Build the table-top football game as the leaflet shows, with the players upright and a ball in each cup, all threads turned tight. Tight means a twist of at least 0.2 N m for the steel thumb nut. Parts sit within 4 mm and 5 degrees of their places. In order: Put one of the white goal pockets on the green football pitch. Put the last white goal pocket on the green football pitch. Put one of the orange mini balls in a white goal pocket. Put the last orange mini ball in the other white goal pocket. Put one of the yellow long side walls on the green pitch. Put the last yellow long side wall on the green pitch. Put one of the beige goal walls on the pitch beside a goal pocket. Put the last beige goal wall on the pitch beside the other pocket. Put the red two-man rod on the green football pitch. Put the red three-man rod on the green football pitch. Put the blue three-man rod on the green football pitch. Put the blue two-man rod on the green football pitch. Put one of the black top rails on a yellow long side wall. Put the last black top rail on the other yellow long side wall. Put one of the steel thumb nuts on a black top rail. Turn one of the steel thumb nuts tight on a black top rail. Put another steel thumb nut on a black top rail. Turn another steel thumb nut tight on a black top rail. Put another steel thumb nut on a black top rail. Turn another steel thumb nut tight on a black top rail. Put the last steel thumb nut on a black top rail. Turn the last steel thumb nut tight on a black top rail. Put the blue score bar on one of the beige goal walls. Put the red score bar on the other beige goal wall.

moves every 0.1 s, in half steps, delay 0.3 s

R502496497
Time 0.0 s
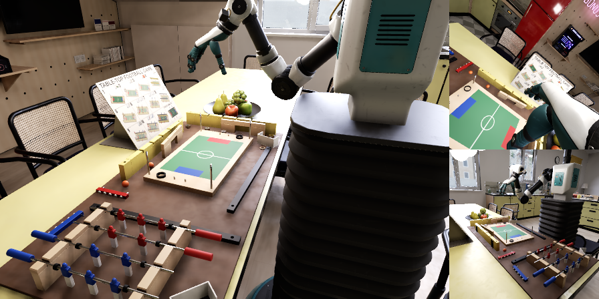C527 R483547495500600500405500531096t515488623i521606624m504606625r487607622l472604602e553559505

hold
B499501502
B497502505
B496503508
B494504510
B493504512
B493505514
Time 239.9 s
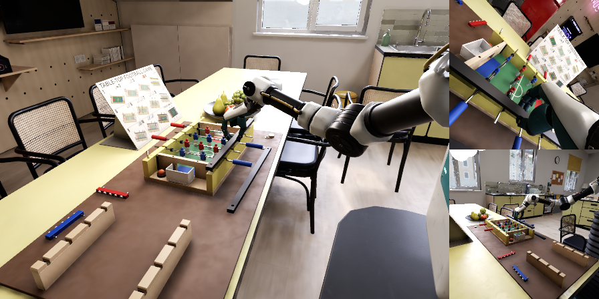C527 R506604484502599513408497538014t515533624i524562625m507562626r490542556l478542551e571563403

hold
hold
Rt502513496i499494498m499492497r500501500
Rt500504499i500498499m500497499
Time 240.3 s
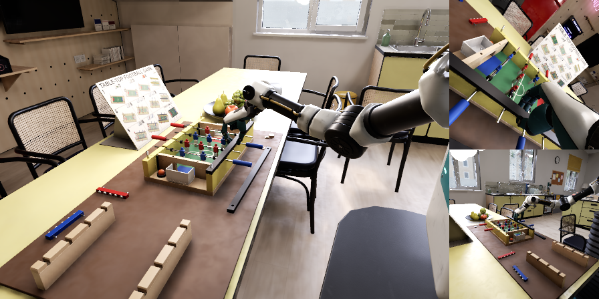C527 R506607484502599514408497538014t515533624i524562625m507562626r490542556l478542551e571563403

Rt500499500i500501500m500501500r500499500
Rt500497500i500503500m500503500r500499500
Rt500495500i500505500m500505500
Rt500492500i500508500m500508500r500500503l500499504
Rt500494500i500505500m500505500r500499504l500499503
Rr500499507l501498506
Rl500500503
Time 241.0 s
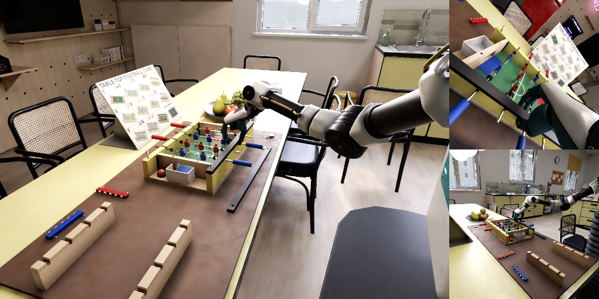C527 R506607484502599514408497538020t515530624i524565625m506565626r490542556l478542551e571563403

Rr500500504l500500503
R501494498r500500502l500500502
R501482498r500500502
R501470498
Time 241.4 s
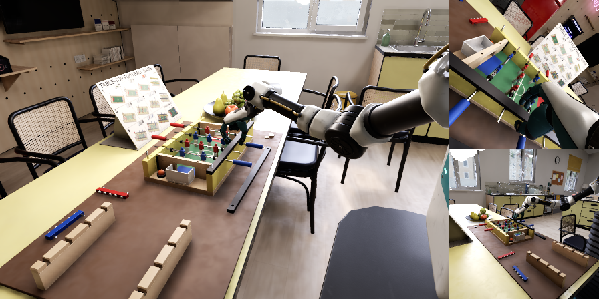C527 R506607484502599514408497538032t514523624i524570625m507571626r490540563l478540557e571563403

R500464496l501500501
R500468496
R502478497
R501488498l500499501
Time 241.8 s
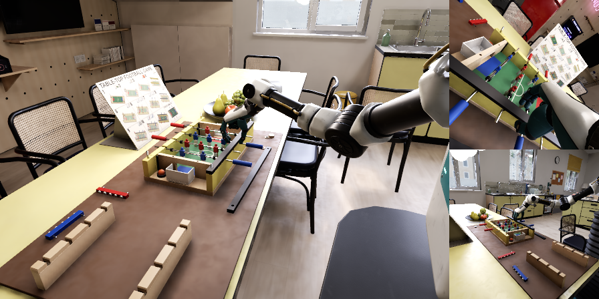C527 R506604485502599514408497538032t514523624i524570625m507571626r490540566l478540558e571563403

hold
hold
hold
R502494476
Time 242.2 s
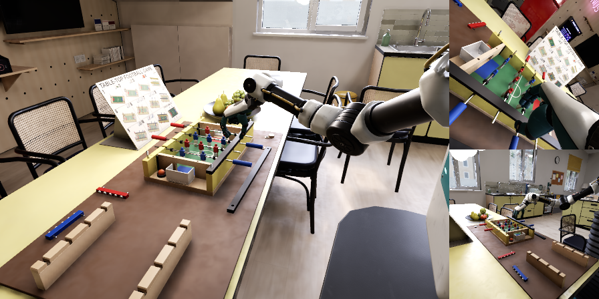C527 R506601484502599514408497538032t514523624i524570625m507571626r490541566l479539559e572562404

R504494452497500501500
R506494423495500502500
R507492405492500502500
R507492392492500502500
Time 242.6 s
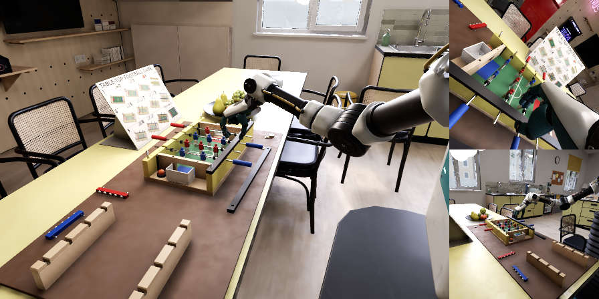C527 R506600482502599514408497538032t514523624i524570625m507571626r490540566l478539560e573563404

R506492389492500502500
R505494388490500501500
R505498393490500501500
R504512397490500501500
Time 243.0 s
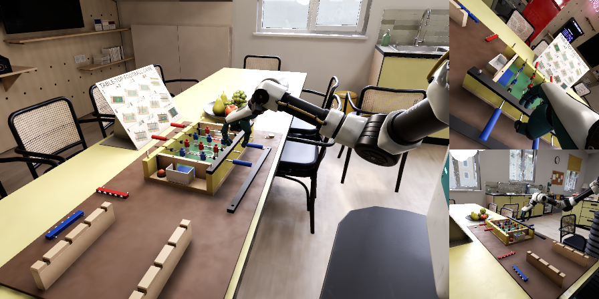C527 R507600463501600509408497538032t514523624i524570625m507571626r490540566l478539560e587568400

R505532404492500502500
R503560424493500501500
R501576448
R499574472497498501500
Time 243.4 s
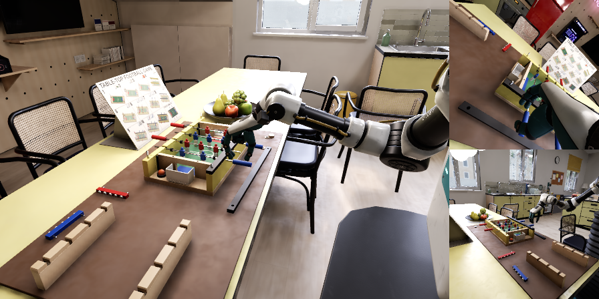C527 R508601442500600503408499538032t514523624i524570625m507571626r490540566l478539560e600569396

R500556488
R500528496500500500500
hold
hold
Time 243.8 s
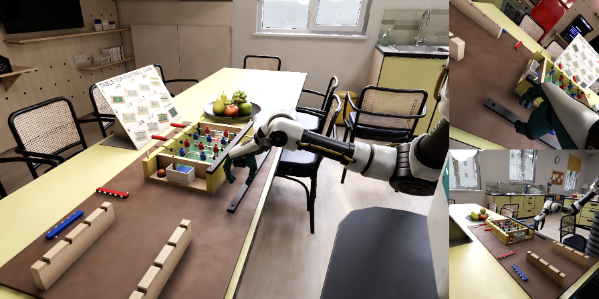C527 R509616432499600500407499538032t514523624i524570625m507571626r490540566l478539560e601578386

hold
R500514500
R500530500
R500540500
R498534499
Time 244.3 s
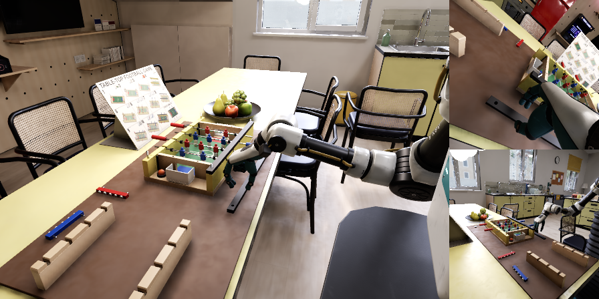C527 R509618432499600500408499538032t514523624i524570625m507571626r490540566l478539560e601580383

R499522497
R499506497
hold
Rt501505500i500495500m500494500
